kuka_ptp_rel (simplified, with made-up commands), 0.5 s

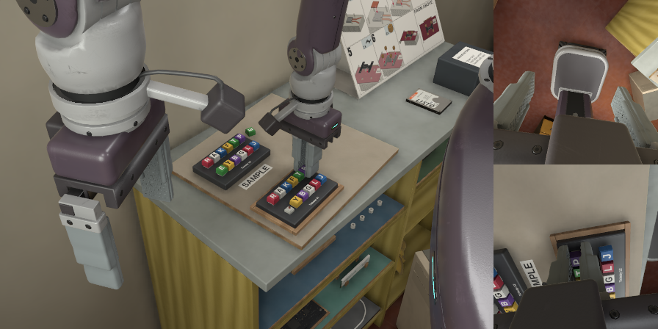R joints 33 40 62 69 1 9 79, 335 -364 43, 0 0 -100, -92 39 0, 14. L joints -17 19 12 111 0 39 17, 404 87 329, 0 0 -100, 0 -100 0, 94. Torso joints 733. Camera 203 377 686, 24 -72 -65, -96 -30 -2

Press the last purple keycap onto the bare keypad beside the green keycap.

R: PTP_REL {A1 0.05, A2 1.56, A3 -0.25, A4 -1.13, A5 0.07, A6 -0.13, A7 -0.12}
R: GRIP(0.0)
L: PTP_REL {A1 -0.06, A2 0.09, A3 -0.08, A4 -0.17, A5 -0.03, A6 0.20, A7 0.08}
